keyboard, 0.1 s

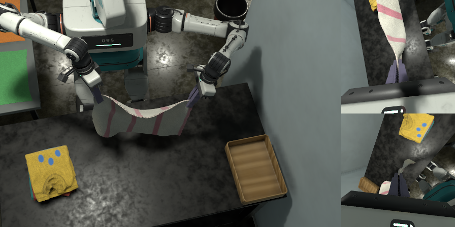R -156 1469 746, 22 96 -19, -55 28 79, 3. L 195 1584 796, -30 93 -19, -15 15 98, 5. Base. Camera 1882, 7 90 43, 100 -7 0

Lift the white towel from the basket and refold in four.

R> a1 f5 i1 e3 l1 x3 L> d2 r5 l1 z2
